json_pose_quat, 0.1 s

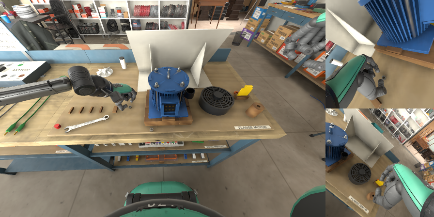R 378 -331 276, 0 1 -100, 98 17 0, 11, tips 17 29 106, 17 66 108, 6 43 74, -10 41 66, -21 39 60. L 477 140 29, 0 0 -100, -84 55 0, 11, tips 17 -29 106, 18 -65 108, 6 -44 74, -10 -40 66, -21 -39 60. Base. Head -2 43. Camera 144 -3 411, 63 -2 -78, -3 -100 0
{"right": {"position": [0.378, -0.331, 0.276], "rotation": [0.001, -0.643, -0.766, -0.003], "gripper": 0.011, "thumb": [0.017, 0.029, 0.106], "index": [0.017, 0.066, 0.108], "middle": [0.006, 0.043, 0.074], "ring": [-0.010, 0.041, 0.066], "little": [-0.021, 0.039, 0.060]}, "left": {"position": [0.477, 0.140, 0.029], "rotation": [0.002, 0.476, -0.880, 0.001], "gripper": 0.011, "thumb": [0.017, -0.029, 0.106], "index": [0.018, -0.065, 0.108], "middle": [0.006, -0.044, 0.074], "ring": [-0.010, -0.040, 0.066], "little": [-0.021, -0.039, 0.060]}, "base": [0.000, 0.000, 0.000], "head": [-0.034, 0.749]}

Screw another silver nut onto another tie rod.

{"right": {"index": [0.017, 0.065, 0.108], "ring": [-0.010, 0.041, 0.065]}, "left": {"gripper": 0.009, "thumb": [0.017, -0.030, 0.105], "index": [0.018, -0.062, 0.106], "middle": [0.006, -0.044, 0.073], "ring": [-0.010, -0.040, 0.065], "little": [-0.021, -0.040, 0.060]}}
